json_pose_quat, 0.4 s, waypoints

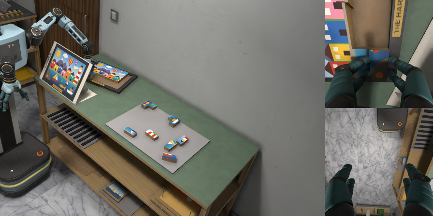R 461 -191 290, 0 0 -100, 0 100 0, 112, tips 19 -66 131, 19 66 131, -19 66 131, -19 -66 131. L 210 565 50, -1 -1 -100, 18 -98 0, 34, tips 18 26 130, 19 -25 131, -19 -25 131, -19 26 131. Base. Camera 1684 -872 1301, -38 71 -59, 81 56 15
{"right": {"position": [0.461, -0.191, 0.290], "rotation": [0.001, 0.000, -1.000, 0.000], "gripper": 0.112, "thumb": [0.019, -0.066, 0.131], "index": [0.019, 0.066, 0.131], "middle": [-0.019, 0.066, 0.131], "ring": [-0.019, -0.066, 0.131]}, "left": {"position": [0.210, 0.565, 0.050], "rotation": [0.002, 0.996, 0.093, -0.003], "gripper": 0.034, "thumb": [0.018, 0.026, 0.130], "index": [0.019, -0.025, 0.131], "middle": [-0.019, -0.025, 0.131], "ring": [-0.019, 0.026, 0.131]}, "base": [0.000, 0.000, 0.000]}

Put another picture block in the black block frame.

{"right": {"position": [0.462, -0.191, 0.290]}, "left": {"position": [0.211, 0.566, 0.051], "gripper": 0.040, "thumb": [0.018, 0.027, 0.130], "index": [0.019, -0.027, 0.131], "middle": [-0.019, -0.028, 0.131], "ring": [-0.019, 0.028, 0.131]}}
